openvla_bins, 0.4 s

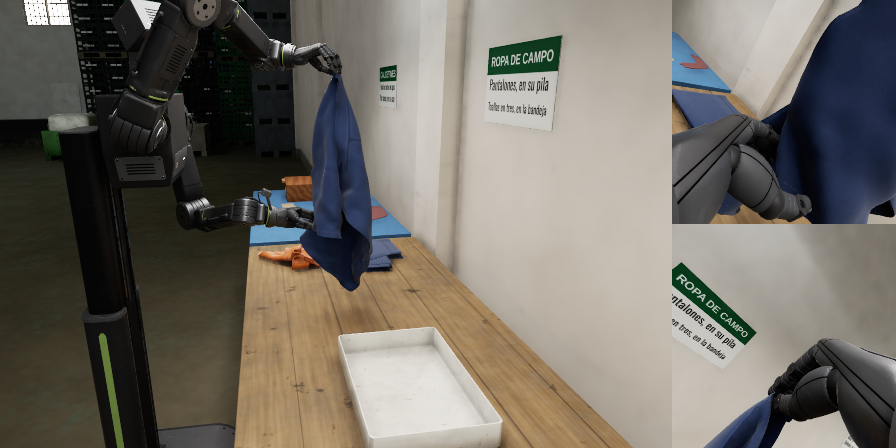R 3 -404 1255, 74 67 5, 64 -69 -34, 0, tips 10 33 105, 19 41 105, 4 44 106, -11 38 103, -23 40 92. L -59 -4 1366, 90 36 -26, -36 26 -89, 49, tips 13 -9 104, 18 -71 105, 4 -70 105, -10 -71 102, -23 -73 92. Base. Camera 1470, -1 -96 -28

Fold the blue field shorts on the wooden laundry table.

128 128 128 128 128 128 0 128 128 128 128 128 128 128 128 128 128 128 128 128 128 128 128 128 128 128 128 128 157 128 128 128 128 128 128 128 128 128 128 128 128 128 128 128 128 128 128
